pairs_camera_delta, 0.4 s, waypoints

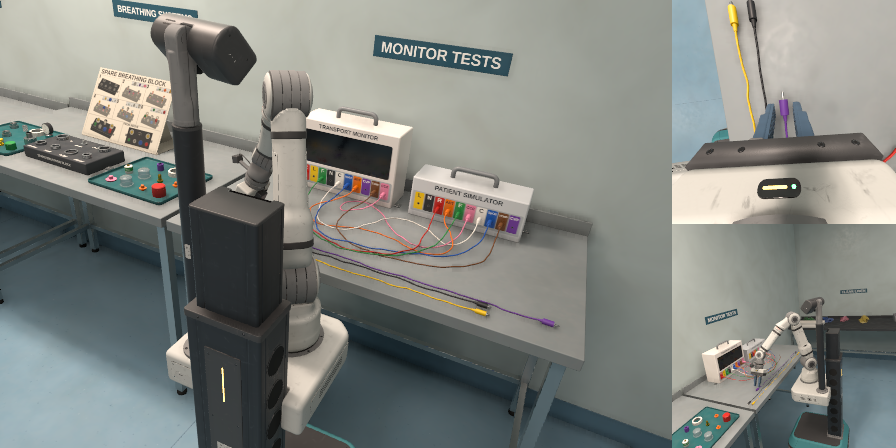R -291 -38 1491, -44 68 59, 48 -38 79, 25. Base. Camera 1557, 7 -88 -47

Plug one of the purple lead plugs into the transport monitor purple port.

position x=-1 y=+25 z=+12 rotation rx=+0.1 ry=-0.9 rz=-0.7 | base forward=+0 left=+0 turn_left=+0.0
